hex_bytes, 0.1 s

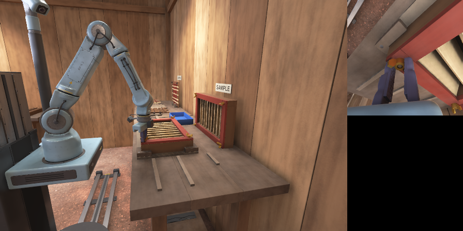R -144 299 776, 0 100 0, 29 0 96, 16. Base. Camera 391, 0 23 97, 100 0 0

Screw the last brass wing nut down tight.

800800800800800800FE9800800800
